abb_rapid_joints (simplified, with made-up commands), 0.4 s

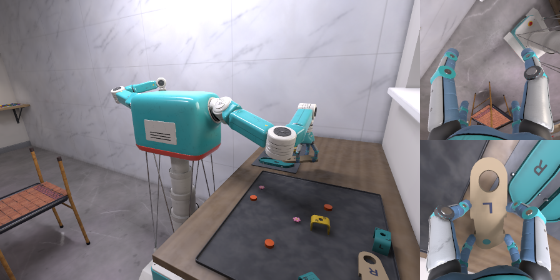R joints -47 63 54 121 81 -102 11, 155 -597 83, 0 -1 -100, 97 -24 0, 83, tips 0 -49 123, 43 0 123, 0 47 123, -49 0 123. L joints 46 89 -25 126 -77 101 -39, 340 376 187, 0 0 -100, 0 -100 0, 126, tips 0 73 123, 73 0 123, 0 -73 123, -73 0 123. Torso joints 405. Base. Camera -852 -707 509, 81 48 -33, 50 -87 -5
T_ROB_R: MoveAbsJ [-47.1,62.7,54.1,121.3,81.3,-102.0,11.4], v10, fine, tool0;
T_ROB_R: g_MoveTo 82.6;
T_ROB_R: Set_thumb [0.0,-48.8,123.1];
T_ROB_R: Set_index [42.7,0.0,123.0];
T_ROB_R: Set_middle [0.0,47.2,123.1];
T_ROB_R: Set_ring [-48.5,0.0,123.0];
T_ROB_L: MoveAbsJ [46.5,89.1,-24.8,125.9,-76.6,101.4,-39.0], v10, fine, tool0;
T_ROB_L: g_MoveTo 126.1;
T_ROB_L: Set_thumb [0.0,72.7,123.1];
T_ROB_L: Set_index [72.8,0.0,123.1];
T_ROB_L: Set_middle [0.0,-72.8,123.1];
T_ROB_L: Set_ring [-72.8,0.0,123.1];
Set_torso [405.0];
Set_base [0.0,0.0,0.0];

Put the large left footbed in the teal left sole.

T_ROB_R: MoveAbsJ [-31.7,80.7,31.5,123.3,85.2,-92.1,57.9], v400, fine, tool0;
T_ROB_R: g_MoveTo 67.7;
T_ROB_R: Set_thumb [0.0,-40.9,122.4];
T_ROB_R: Set_index [28.7,1.0,120.9];
T_ROB_R: Set_middle [-1.5,30.2,121.7];
T_ROB_R: Set_ring [-30.5,1.0,120.9];
T_ROB_L: MoveAbsJ [46.4,89.1,-24.9,125.9,-76.7,101.3,-39.0], v10, fine, tool0;
Set_torso [406.0];
